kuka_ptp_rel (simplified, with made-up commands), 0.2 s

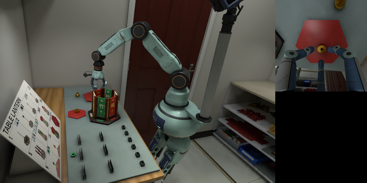R joints 40 40 89 5 47 70, 427 -358 84, 1 0 -100, -40 -92 -1, 44, tips 0 -30 146, 26 15 147, -26 15 146. Torso joints 310. Base. Camera 664 823 626, -40 -82 -40, -92 38 13

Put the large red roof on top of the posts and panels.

PTP_REL {A1 0.16, A2 0.43, A3 -0.57, A4 0.12, A5 0.46, A6 0.35}
GRIP(44.1)
